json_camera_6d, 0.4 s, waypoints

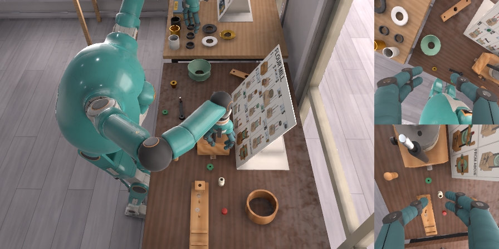R 123 73 1235, 6 62 78, 99 6 -13, 32, tips 0 -25 145, 12 24 146, -12 24 147. L 24 -443 1462, 4 62 78, 40 71 -58, 54, tips 0 36 145, 12 -35 146, -12 -35 147. Base. Camera 1221, -3 -62 -79
{"right": {"position": [0.123, 0.073, 1.235], "rotation": [0.126, -0.780, 0.613, 0.990, 0.062, -0.125], "gripper": 0.032, "thumb": [0.000, -0.025, 0.145], "index": [0.012, 0.024, 0.146], "middle": [-0.012, 0.024, 0.147]}, "left": {"position": [0.024, -0.443, 1.462], "rotation": [0.915, -0.336, 0.223, 0.401, 0.706, -0.584], "gripper": 0.054, "thumb": [0.000, 0.036, 0.145], "index": [0.012, -0.035, 0.146], "middle": [-0.012, -0.035, 0.147]}, "base": [0.000, 0.000, 0.000]}

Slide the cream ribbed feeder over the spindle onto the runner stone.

{"right": {"position": [0.139, 0.175, 1.271], "rotation": [0.235, -0.777, 0.584, 0.971, 0.161, -0.176], "gripper": 0.033, "thumb": [0.000, -0.025, 0.145], "index": [0.012, 0.025, 0.146], "middle": [-0.012, 0.024, 0.146]}, "left": {"position": [0.024, -0.443, 1.462], "rotation": [0.915, -0.336, 0.223, 0.401, 0.706, -0.583], "gripper": 0.054, "thumb": [0.000, 0.037, 0.146], "index": [0.012, -0.035, 0.146], "middle": [-0.012, -0.035, 0.147]}, "base": [0.000, 0.000, 0.000]}
